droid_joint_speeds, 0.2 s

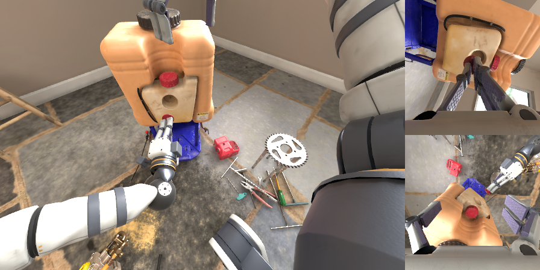R joints 170 50 89 88 -69 -114 42, 503 -285 641, 0 0 -100, 0 100 0, 120. L joints 123 -2 57 98 -27 70 -133, 531 -185 395, 77 -64 -9, 26 18 95, 5. Torso joints 20. Camera 234 -52 746, 42 -42 -81, -71 -70 0

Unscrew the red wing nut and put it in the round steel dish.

[0.00, 0.00, 0.00, 0.00, 0.00, 0.00, 0.00, 0.00, 0.02, 0.33, 0.05, 0.51, 0.41, -0.04, 0.11, 0.96, 0.000]
